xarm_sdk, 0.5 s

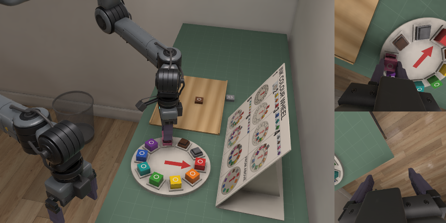R 349 -259 957, 0 0 -100, 0 -100 0, 94. L 324 179 859, 0 0 -100, 64 -77 0, 31. Base. Camera 790 -589 1641, -41 68 -61, 85 53 2
right.set_servo_cartesian([349.0, -258.6, 956.9, -180.0, 0.0, 0.0])
right.set_gripper_position(850)
left.set_servo_cartesian([324.2, 178.7, 859.4, -180.0, -0.1, 40.0])
left.set_gripper_position(282)
base.move(0.0, 0.0, 0.0)

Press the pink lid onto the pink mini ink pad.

right.set_servo_cartesian([348.9, -258.5, 957.0, -180.0, 0.0, 0.0])
left.set_servo_cartesian([324.4, 178.4, 843.4, -180.0, -0.1, 39.9])
left.set_gripper_position(184)
base.move(0.1, -0.1, 0.0)
